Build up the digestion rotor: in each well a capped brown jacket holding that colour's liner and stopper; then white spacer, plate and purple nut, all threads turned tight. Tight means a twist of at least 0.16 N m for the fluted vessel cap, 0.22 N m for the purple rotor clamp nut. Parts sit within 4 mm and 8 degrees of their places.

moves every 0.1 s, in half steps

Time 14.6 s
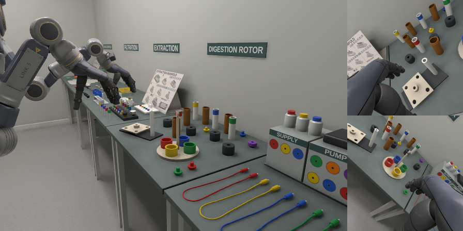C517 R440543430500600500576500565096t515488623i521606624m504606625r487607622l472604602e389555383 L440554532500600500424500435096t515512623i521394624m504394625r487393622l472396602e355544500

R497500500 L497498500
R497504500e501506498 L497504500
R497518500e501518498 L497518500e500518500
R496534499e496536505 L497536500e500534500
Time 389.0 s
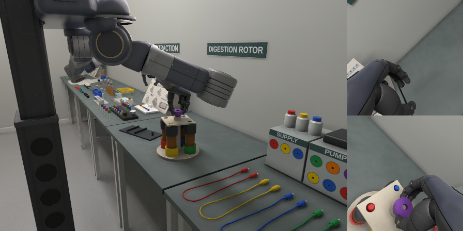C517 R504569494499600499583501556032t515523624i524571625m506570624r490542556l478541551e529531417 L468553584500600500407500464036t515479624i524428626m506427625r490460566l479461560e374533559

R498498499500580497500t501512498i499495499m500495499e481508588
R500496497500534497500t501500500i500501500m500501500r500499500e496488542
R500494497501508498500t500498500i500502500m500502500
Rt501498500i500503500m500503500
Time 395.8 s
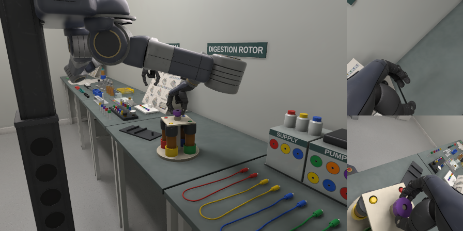C517 R504569494500600500422500562030t515524624i525569624m506569624r490540560l479539554e533518404 L468553584500600500407500464036t515479624i524428626m506427625r490460566l479461560e374533558

R500512497500588500500r500501497e495490441
R498512496500588500500r500501498l500501498e494492455
R498512496500582500500e486528469
R498512499500552500500e486540485
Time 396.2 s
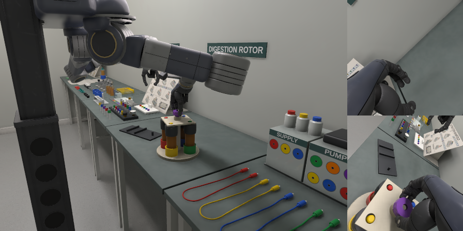C517 R504569494500600500467500594030t515524623i524569625m505569625r490541557l479540552e532519394 L468553584500600500407500464036t515479624i524428626m506427625r490460566l479461560e374533559

R498510499500522500500t505538485r500501499l500501499e492526497
hold
hold
R500512497497534500500r499502499l500501500e490530503
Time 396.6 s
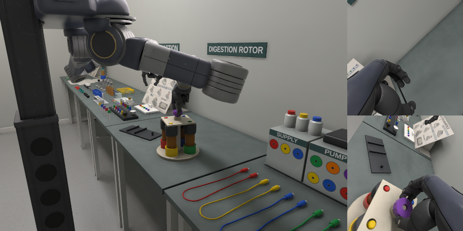C517 R504569494500600501483499599030t514524624i524569625m505569625r490541556l478541551e531521393 L468553584500600500407500464036t515479624i524428626m506427625r490460566l479461560e374533559

R500512497497570500500e485548514
R500512497498586499500
R500512497500590500500
R501512498500592500500
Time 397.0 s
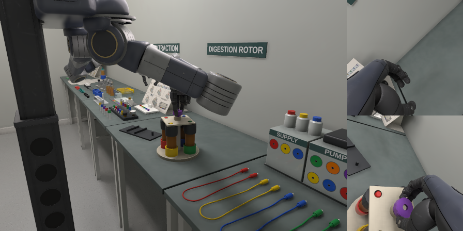C517 R504569494500600500531500595030t513524623i524569625m505569625r490543556l478542551e528531400 L468553584500600500407500464036t515479624i524428626m506427625r490460566l479461560e374533559

R501510498498588499500e489538584
R502510497498558499500t511537486i497484495
hold
R503510492499508502500t516535487i497486496m499481493
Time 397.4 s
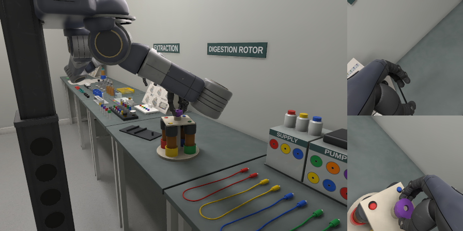C517 R504569495500600500572499569030t507524623i524567624m506570625r490543556l478542551e526536411 L468553584500600500407500464036t515479624i524428626m506427625r490460566l479461560e374533559

Rt516535488i497487496m499482493
Rt516534488
R502510494498506499500t516533488
R502510494497534500500
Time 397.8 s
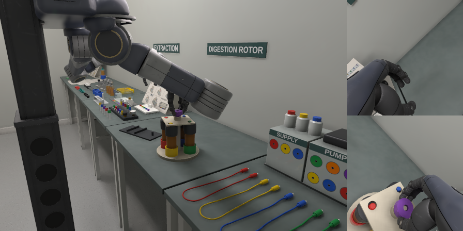C517 R504569494500600501573499568030t509524623i524568625m506570625r490543556l478542551e526537412 L468553584500600500407500464036t515479624i524428626m506427625r490460566l479461560e374533559

R502510494499562502500
R502510494500550500500t516535487i497485495e484516551
R502510494498522499500
Rt520536487i496485495
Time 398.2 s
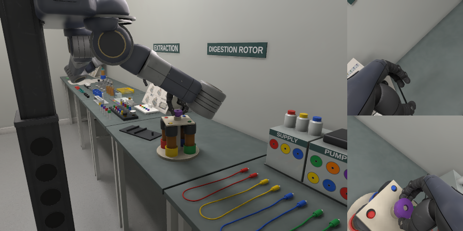C517 R504569495500600500589499545030t507524623i525568624m506570625r490543556l478542551e524539420 L468553584500600500407500464036t515479624i524428626m506427625r490460566l479461560e374533559

R502510494499506502500
hold
Rt515530491i497487497m500485495
R500504493t507512498i499495499m500494498
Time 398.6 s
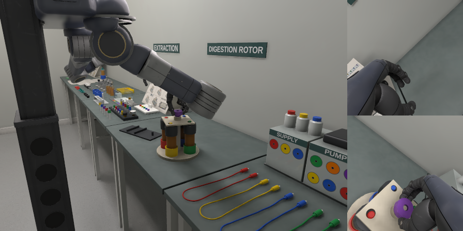C517 R504569495500600500589500545030t507524623i524568624m506570625r490543556l478542551e524539420 L468553584500600500407500464036t515479624i524428626m506427625r490460566l479461560e374533559

R500496493t500499500i500501500m500501500
R501496496t500498500i500502500m499502500
Rt500497500i500502500m499503500
Rt501497500i500503500m500504500
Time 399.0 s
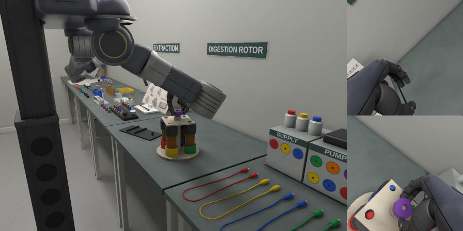C517 R504569494500600500590501543035t507521623i524571625m506573625r490543556l478542551e524539421 L468553584500600500407500464036t515479624i524428626m506427625r490460566l479461560e374533559

Rt504494500i500507500m500504500r500499502l500500502
Rt505496501r500498506l501498505
R500496497t505498501i500502500r500499504l500499503
R501476496t504500501r501497504l501498505
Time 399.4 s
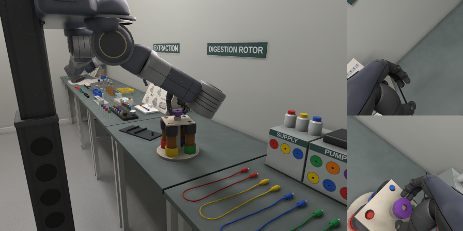C517 R504568494500600500590500543045t512516624i524577625m506576625r490541560l478540555e524539421 L468553584500600500407500464036t515479624i524428626m506427625r490460566l479461560e374533559

R502452491r500498504e512476511
R507430478500496500500e529444502
R513418462500494500500t501500500r500500502l500500502e544412481
R523422443500492500500r500501502e547400445
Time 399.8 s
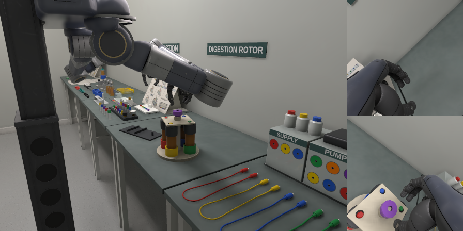C517 R506554490500600500589500545045t514517624i524576625m506577625r490539564l479539559e530528421 L468553584500600500407500464036t515479624i524428626m506427625r490460566l479461560e374533559

R528436426500488500500e533416410
R532454414500486500500e511456383
R536466409500486500500e489492369
R538478406500486500500e466512359
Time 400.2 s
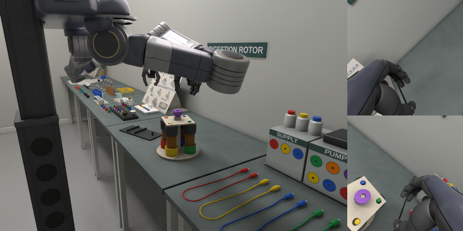C517 R513543473500600500585500553045t515517624i524576625m506577625r490540566l478539559e533517397 L468553584500600500407500464036t515479624i524428626m506427625r490460566l479461560e374533559

R538486403500484500500e442524351
R538492403500484500500e420532357
R538496403500486500500e402538368
R539500402499486502500e389540385
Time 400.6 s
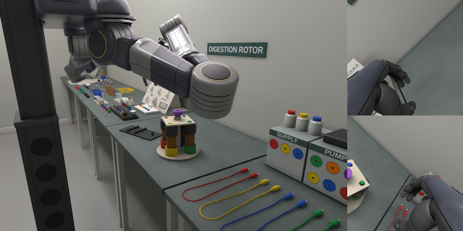C517 R522541452500600500578500563045t515517624i524576625m506577625r490540566l478539559e517523366 L468553584500600500407500464036t515479624i524428626m506427625r490460566l479461560e374533559

R541504403500484500500e379542408
R540510405498484499500
R537516408498486499500
R529524429498488499500
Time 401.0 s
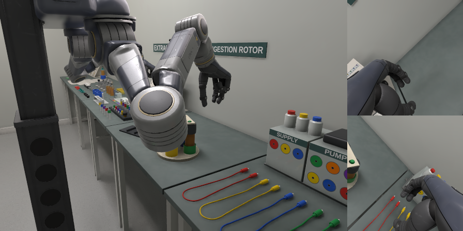C517 R531543432500600500570500571045t515517624i524576625m506577625r490540566l478539559e492533350 L468553584500600500407500464036t515479624i524428626m506427625r490460566l479461560e374533559

R517532455
R507522478500496500500
hold
R498500499
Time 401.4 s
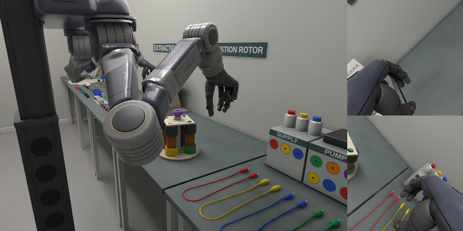C517 R533548426500600500568500574045t515517624i524576625m506577625r490540566l478539559e483538349 L468553584500600500407500464036t515479624i524428626m506427625r490460566l479461560e374533559

hold
hold
hold
hold
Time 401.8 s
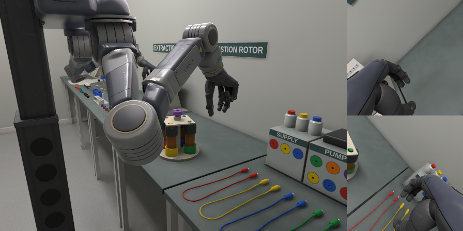C517 R533548426500600500568500574045t515517624i524576625m506577625r490540566l478539559e483537349 L468553584500600500407500464036t515479624i524428626m506427625r490460566l479461560e374533559

hold
hold
hold
hold
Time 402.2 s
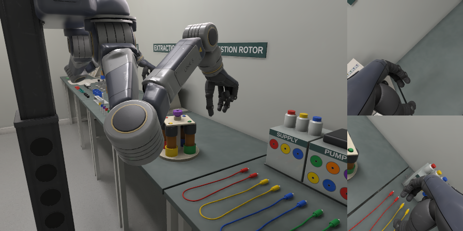C517 R533548426500600500568500574045t515517624i524576625m506577625r490540566l478539559e483537349 L468553584500600500407500464036t515479624i524428626m506427625r490460566l479461560e374533559

done
